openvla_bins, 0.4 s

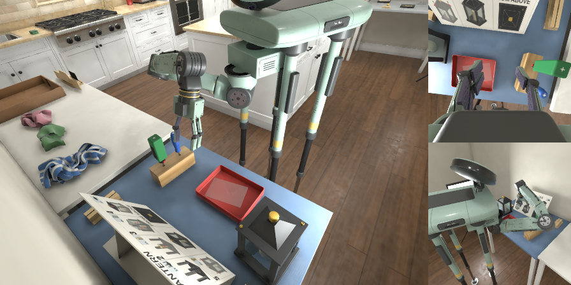R -94 -6 740, -11 90 41, -85 -30 42, 66. Base. Camera 1505, -7 -75 -66

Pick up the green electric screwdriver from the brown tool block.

79 100 172 116 142 155 140 128 128 128
